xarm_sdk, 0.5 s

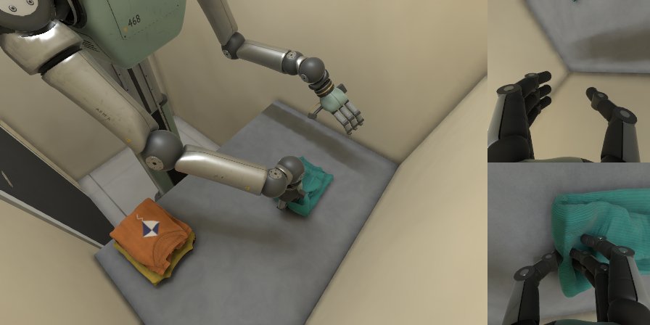R 571 -19 21, 5 13 -99, 8 99 14, 8, tips 0 -17 145, 23 27 146, 0 8 147, -23 11 147. L 646 274 186, 71 6 -70, -56 66 -51, 56, tips 0 38 145, 23 -36 147, 0 -36 146, -23 -36 146. Base. Camera 632 -407 785, -30 49 -82, 86 51 -2
right.set_servo_cartesian([570.8, -19.1, 21.5, 172.2, 2.2, 175.1])
right.set_gripper_position(52)
right.move_thumb(0.0, -17.3, 145.0)
right.move_index(23.0, 26.9, 146.1)
right.move_middle(0.0, 8.1, 146.9)
right.move_ring(-23.0, 11.2, 147.4)
left.set_servo_cartesian([646.3, 274.3, 185.9, -143.9, 30.1, -119.7])
left.set_gripper_position(376)
left.move_thumb(0.0, 37.5, 145.1)
left.move_index(23.0, -35.5, 146.7)
left.move_middle(0.0, -35.9, 146.5)
left.move_ring(-23.0, -36.1, 146.1)
base.move(0.0, 0.0, 0.0)

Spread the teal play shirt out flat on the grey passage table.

right.set_servo_cartesian([569.3, -21.6, 18.4, 172.7, 2.0, 175.1])
right.set_gripper_position(0)
right.move_thumb(0.0, -6.7, 144.7)
right.move_index(23.0, 26.3, 147.0)
right.move_middle(0.0, 2.7, 146.3)
right.move_ring(-23.0, 9.9, 146.3)
left.set_servo_cartesian([646.5, 274.0, 185.9, -144.0, 30.1, -119.7])
left.move_thumb(0.0, 37.4, 145.2)
left.move_index(23.0, -35.3, 146.7)
left.move_middle(0.0, -35.9, 146.8)
